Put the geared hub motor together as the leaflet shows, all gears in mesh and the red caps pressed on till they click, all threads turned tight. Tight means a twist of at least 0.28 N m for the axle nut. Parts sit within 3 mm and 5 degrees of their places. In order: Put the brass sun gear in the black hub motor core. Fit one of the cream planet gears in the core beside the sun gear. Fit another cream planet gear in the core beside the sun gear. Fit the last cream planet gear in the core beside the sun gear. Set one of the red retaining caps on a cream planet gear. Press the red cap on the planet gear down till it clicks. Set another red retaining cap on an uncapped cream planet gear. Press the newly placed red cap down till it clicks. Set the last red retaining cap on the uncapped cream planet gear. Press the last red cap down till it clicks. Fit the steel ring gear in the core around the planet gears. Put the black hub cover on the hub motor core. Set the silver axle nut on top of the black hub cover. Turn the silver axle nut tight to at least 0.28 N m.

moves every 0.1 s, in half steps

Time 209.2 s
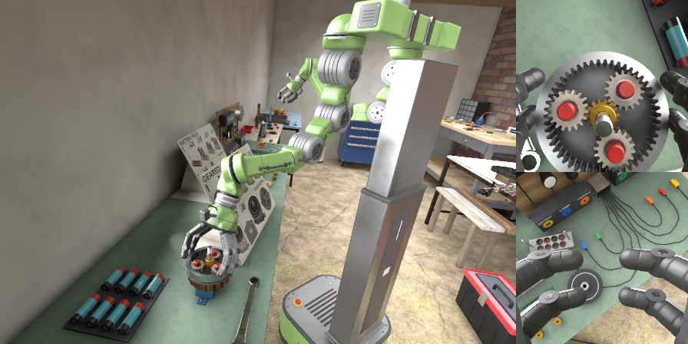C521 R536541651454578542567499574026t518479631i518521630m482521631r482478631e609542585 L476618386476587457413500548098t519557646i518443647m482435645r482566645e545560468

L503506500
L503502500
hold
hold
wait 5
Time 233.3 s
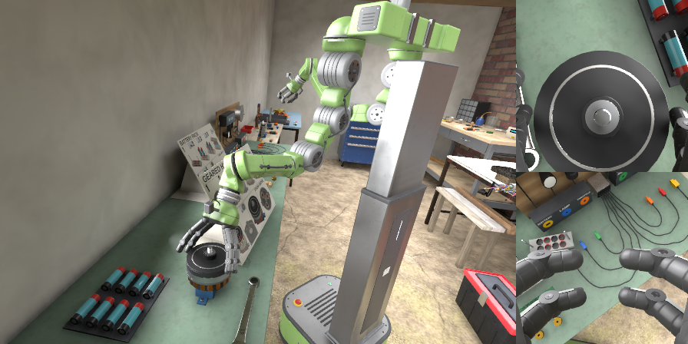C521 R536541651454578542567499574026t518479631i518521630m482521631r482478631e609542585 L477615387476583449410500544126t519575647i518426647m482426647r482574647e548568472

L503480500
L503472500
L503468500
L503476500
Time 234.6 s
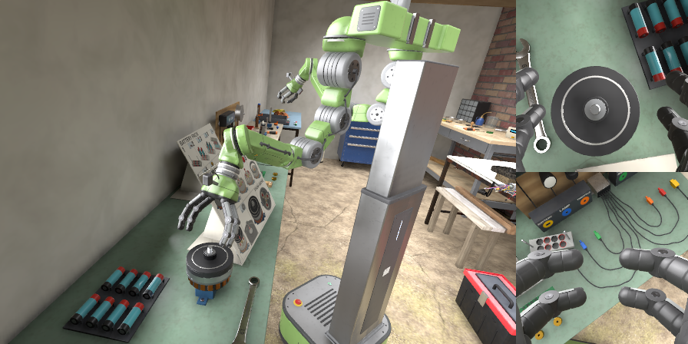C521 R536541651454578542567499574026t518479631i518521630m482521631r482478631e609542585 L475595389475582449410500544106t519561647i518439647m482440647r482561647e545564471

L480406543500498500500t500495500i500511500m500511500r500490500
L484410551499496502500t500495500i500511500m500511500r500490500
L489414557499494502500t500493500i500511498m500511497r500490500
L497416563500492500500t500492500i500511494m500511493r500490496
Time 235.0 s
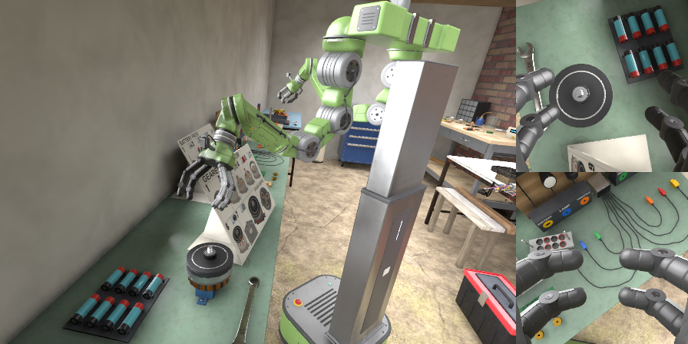C521 R536541651454578542567499574026t518479631i518521630m482521631r482478631e609542585 L471577400476582447409500542085t519554647i518453646m482454646r482548647e542559473

L503418565500492500500t500492499i500512487m500512486r500489491
L504418566500492500500t500492497i500512486m500512487r500488486
L506422565501492498500t500491493i500511490m500511491r500489487
L505436556501492498500t500491491i500510496m500510497r500490493
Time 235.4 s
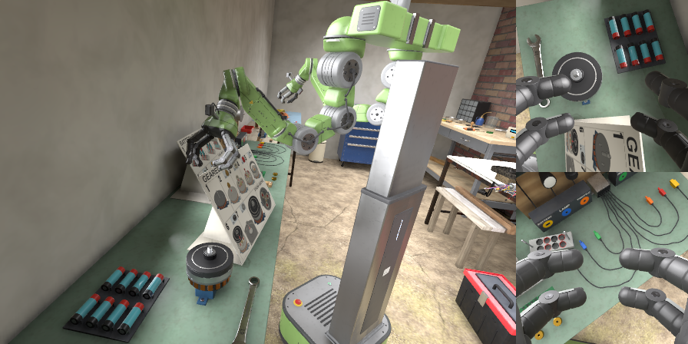C521 R536541651454578542567499574026t518479631i518521630m482521631r482478631e609542585 L471560414479581446407500537057t519542644i518470632m482470632r482532634e540553477

L503452542t500490488i500504499m500503499r500491497
L503474522t500489490i500505499m500504499r500497499
Lt500491494i500503500m500503500r500496499
L503498500502498501500t500493498
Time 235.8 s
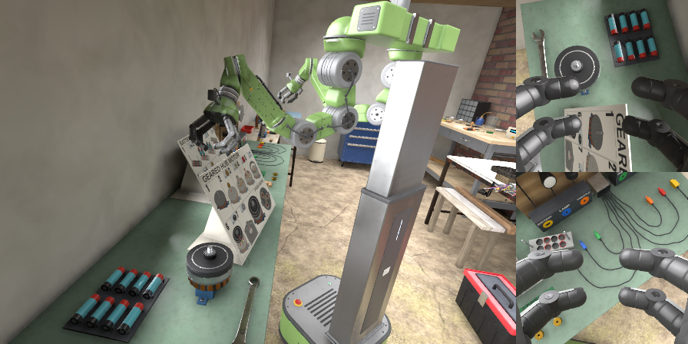C521 R536541651454578542567499574026t518479631i518521630m482521631r482478631e609542585 L471554419480582446406500535037t519529631i518476630m482476630r482525631e539550479

Lt500503502i500503499m500502499r500497499
L504498498500500500500t500497498i500509496m500509496r500490496
Lt500498499i500501500m500501500r500499500
Lt500493497i500505498m500506498r500494498
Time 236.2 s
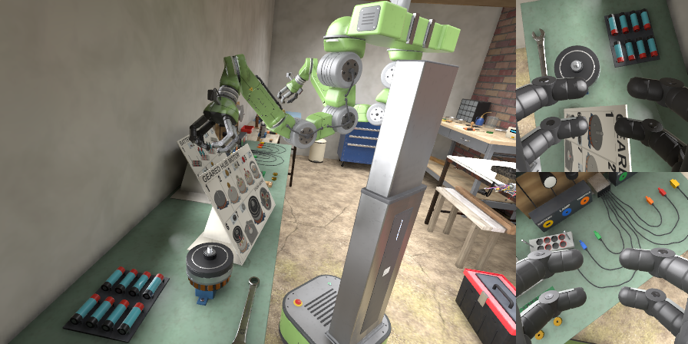C521 R536541651454578542567499574026t518479631i518521630m482521631r482478631e609542585 L472554419480582446406500534028t519525630i518482629m482481629r482519628e539550479

Lt500498501i500495502m500496502r500504502
Lt500499501 B505498499
L503498500 B515495498
B527491497
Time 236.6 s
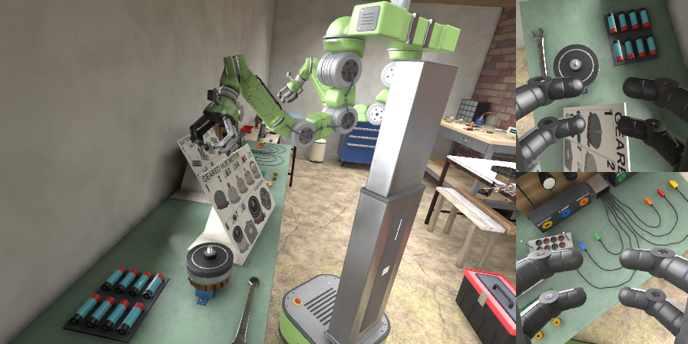C521 R536541652454578543567499574026t518479631i518521630m482521631r482478631e608542588 L471554421480582446406500534030t519523631i518478630m482478630r482522630e538550481

B536488496
B544485495
B550483494
B553482493
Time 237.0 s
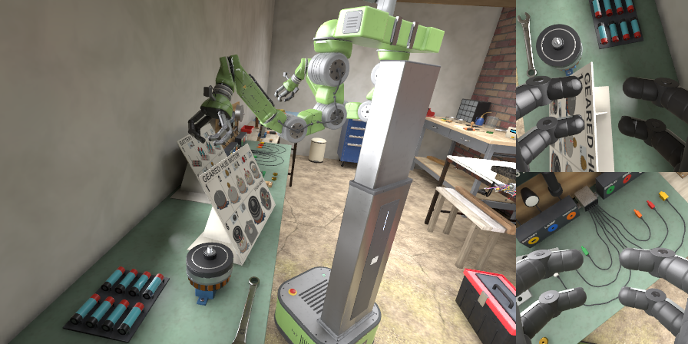C521 R532541672455578543568499573026t518479631i518521630m482521631r482478631e604542605 L464554442479582446407500536030t519523631i518477630m482478630r482522630e533550500

B553482493
B551483493
B547484494
B540486495
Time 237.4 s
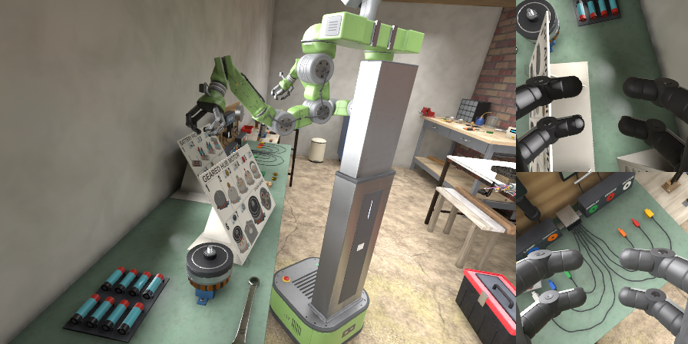C521 R528542696456578544570499572026t518479631i518521630m482521631r482478631e599542627 L455554467478582446407500538030t519523631i518477630m482478630r482522630e525550523

B532489496
B523492497
B512496498
hold
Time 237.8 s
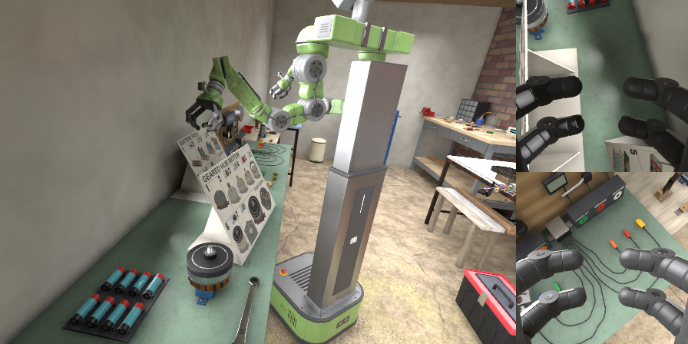C521 R526542708456578544570500571026t518479631i518521630m482521631r482478631e597542637 L451553479478581446408500538030t519523631i518477630m482478630r482522630e522550534

hold
hold
hold
hold
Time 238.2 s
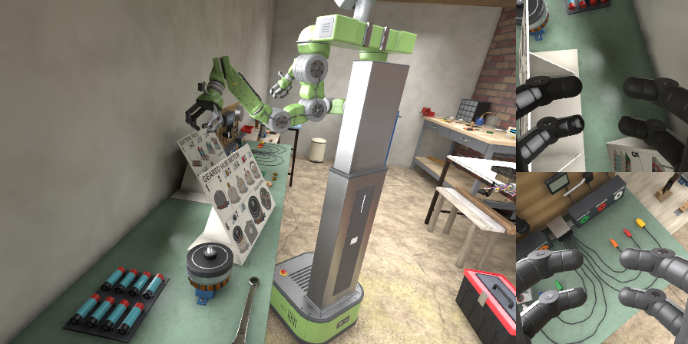C521 R527541705456578545570499571026t518479631i518521630m482521631r482478631e597542637 L452554477478582447408500538030t519523631i518477630m482478630r482522630e522550534

hold
hold
hold
hold
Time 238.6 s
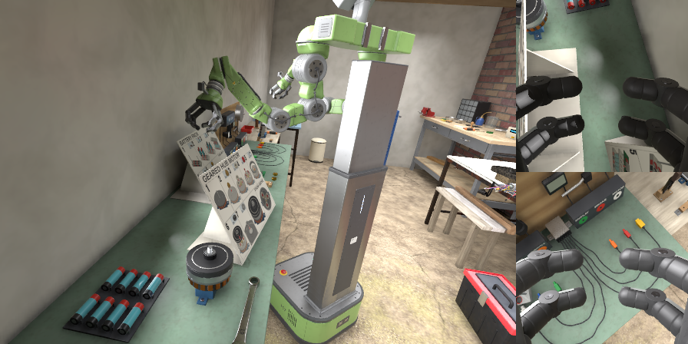C521 R526542707456578544570499571026t518479631i518521630m482521631r482478631e597542638 L451554479478582447408500539030t519523631i518477630m482478630r482522630e522550534

hold
L506502523500506500500t500495500i500503500m500503500r500497500
L507506553500514500500t500493500i500505500m500505500r500495500
L510510583500520500500
